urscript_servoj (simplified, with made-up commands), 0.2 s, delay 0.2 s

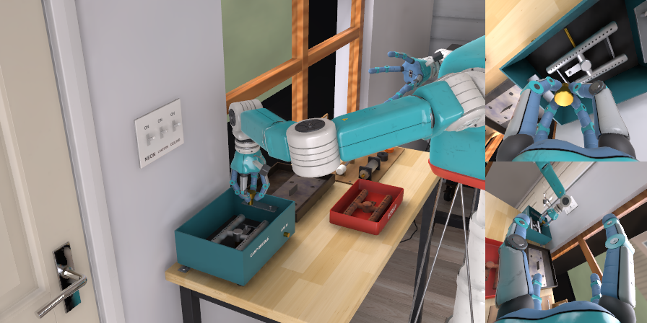R joints 22 26 -26 141 55 -50 83, 341 -11 349, 34 94 -7, 94 -33 9, 126, tips 0 -73 123, 72 0 123, 0 72 123, -72 0 123. L joints 45 72 -48 92 -98 86 141, 458 445 142, 0 0 -100, -40 92 0, 20, tips 0 14 121, 18 0 122, 0 -19 122, -15 0 122. Torso joints 565. Base. Camera -396 1367 824, 62 -66 -42, -74 -67 -4
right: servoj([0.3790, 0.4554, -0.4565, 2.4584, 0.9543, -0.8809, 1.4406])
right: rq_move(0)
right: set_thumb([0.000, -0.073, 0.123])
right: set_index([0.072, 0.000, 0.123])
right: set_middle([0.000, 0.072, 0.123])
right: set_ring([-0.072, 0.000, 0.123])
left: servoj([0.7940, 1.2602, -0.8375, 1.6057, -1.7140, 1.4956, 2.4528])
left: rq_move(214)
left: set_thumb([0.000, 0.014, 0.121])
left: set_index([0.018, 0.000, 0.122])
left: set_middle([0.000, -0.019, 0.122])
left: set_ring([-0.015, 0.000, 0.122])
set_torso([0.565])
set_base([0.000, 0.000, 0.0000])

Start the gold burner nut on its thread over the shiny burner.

left: servoj([0.7576, 1.1999, -0.8606, 1.5206, -1.7726, 1.4347, 2.6067])
left: rq_move(244)
left: set_thumb([0.001, -0.017, 0.096])
left: set_index([-0.026, -0.001, 0.075])
left: set_middle([0.001, 0.026, 0.074])
left: set_ring([0.027, -0.002, 0.079])
set_base([0.000, 0.000, -0.0001])
